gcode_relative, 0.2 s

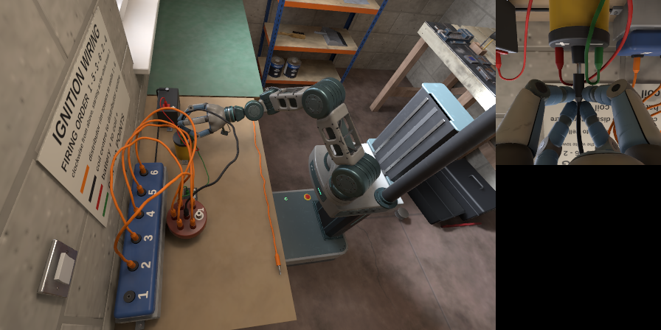R 683 -165 1012, 97 -3 -26, 20 71 68, 13, tips 0 -19 156, 20 0 157, 0 13 158, -13 0 159. Base. Camera 638 479 1715, -20 -53 -83, -98 15 14

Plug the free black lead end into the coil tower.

G91 G1 X0.0 Y-0.3 Z-1.6 A-0.1 B0.2 C0.0 S0.0
M100 (thumb) 0.0 9.0 -6.2
M100 (index) -11.9 0.0 -11.9
M100 (middle) 0.0 -12.1 -13.0
M100 (ring) 11.9 0.0 -13.6
